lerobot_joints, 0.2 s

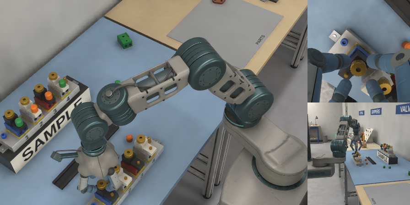R joints 17 -78 33 77 0 71 155, 437 350 119, 0 0 -100, -6 -100 0, 41, tips 0 -30 158, 30 0 158, 0 30 158, -30 0 158. Torso joints 577. Base. Camera -19 742 1149, 37 -52 -77, -82 -57 0
{"j1.pos": 16.7, "j2.pos": -78.1, "j3.pos": 32.5, "j4.pos": 76.6, "j5.pos": 0.3, "j6.pos": 70.9, "j7.pos": 154.8, "grip.pos": 26, "thumb_x.pos": 0.0, "thumb_y.pos": -30.1, "thumb_z.pos": 157.6, "index_x.pos": 29.8, "index_y.pos": 0.0, "index_z.pos": 157.8, "middle_x.pos": 0.0, "middle_y.pos": 29.8, "middle_z.pos": 157.7, "ring_x.pos": -29.7, "ring_y.pos": 0.0, "ring_z.pos": 157.9, "t1.pos": 576.8, "forward.pos": 0.0, "left.pos": 0.0, "turn_left.pos": 0.0}

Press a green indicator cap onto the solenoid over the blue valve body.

{"j1.pos": 16.1, "j2.pos": -77.4, "j3.pos": 31.8, "j4.pos": 75.9, "j5.pos": 0.3, "j6.pos": 72.4, "j7.pos": 154.8, "grip.pos": 26, "thumb_x.pos": 0.0, "thumb_y.pos": -30.6, "thumb_z.pos": 157.2, "index_x.pos": 29.7, "index_y.pos": 0.0, "index_z.pos": 157.9, "middle_x.pos": 0.0, "middle_y.pos": 29.7, "middle_z.pos": 157.8, "ring_x.pos": -30.1, "ring_y.pos": 0.0, "ring_z.pos": 158.1, "t1.pos": 576.8, "forward.pos": 0.1, "left.pos": 0.0, "turn_left.pos": 0.0}
